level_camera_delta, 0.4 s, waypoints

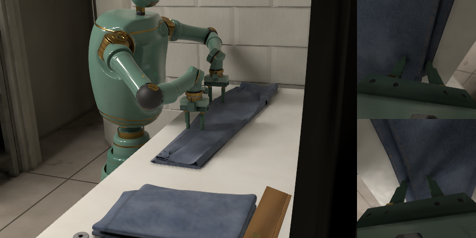R 44 675 1807, 1 100 -1, 93 -1 -36, 51. L 161 677 2171, 1 100 0, -93 1 36, 51. Base. Camera 700, -1 33 94, 100 4 0

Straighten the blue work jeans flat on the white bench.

R500502500 L500504500 B500500500
